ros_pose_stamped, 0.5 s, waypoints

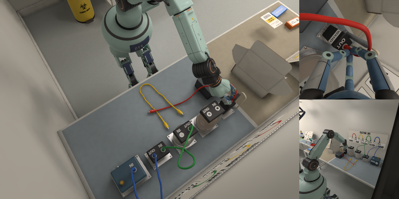R 674 106 133, 53 40 -75, 74 21 63, 3, tips 0 -7 144, 11 5 147, -7 6 147. Base. Camera 785 -415 991, -35 22 -91, 57 82 -2
pose: {position: {x: 0.6736, y: 0.1059, z: 0.1325}, orientation: {x: 0.532, y: 0.770, z: 0.335, w: 0.113}}
gripper: {position: 0.0030}
thumb: {thumb_x: 0.0000, thumb_y: -0.0069, thumb_z: 0.1444}
index: {index_x: 0.0114, index_y: 0.0051, index_z: 0.1471}
middle: {middle_x: -0.0071, middle_y: 0.0056, middle_z: 0.1467}
base: {forward: 0.0000, left: 0.0000, turn_left: 0.000}

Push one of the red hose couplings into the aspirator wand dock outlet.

pose: {position: {x: 0.6698, y: 0.1058, z: 0.1152}, orientation: {x: 0.535, y: 0.774, z: 0.321, w: 0.106}}
gripper: {position: 0.0000}
thumb: {thumb_x: 0.0000, thumb_y: -0.0066, thumb_z: 0.1437}
index: {index_x: 0.0015, index_y: 0.0008, index_z: 0.1424}
middle: {middle_x: 0.0003, middle_y: -0.0004, middle_z: 0.1422}
base: {forward: 0.0001, left: -0.0001, turn_left: 0.000}
